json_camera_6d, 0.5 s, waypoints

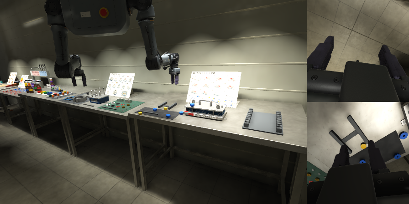R 182 -165 1447, 7 95 30, 51 22 -83, 41. L -613 -144 1425, 7 95 30, 94 3 -34, 94. Base. Camera 505, -8 -95 -30
{"right": {"position": [0.182, -0.165, 1.447], "rotation": [0.855, -0.214, 0.472, 0.513, 0.218, -0.830], "gripper": 0.041}, "left": {"position": [-0.613, -0.144, 1.425], "rotation": [0.331, -0.307, 0.892, 0.941, 0.033, -0.338], "gripper": 0.094}, "base": [0.000, 0.000, 0.000]}

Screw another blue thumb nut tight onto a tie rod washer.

{"right": {"position": [0.169, -0.139, 1.414], "rotation": [0.439, -0.300, 0.847, 0.895, 0.065, -0.441], "gripper": 0.041}, "left": {"position": [-0.613, -0.144, 1.425], "rotation": [0.331, -0.307, 0.892, 0.941, 0.033, -0.338], "gripper": 0.094}, "base": [0.000, 0.000, 0.000]}
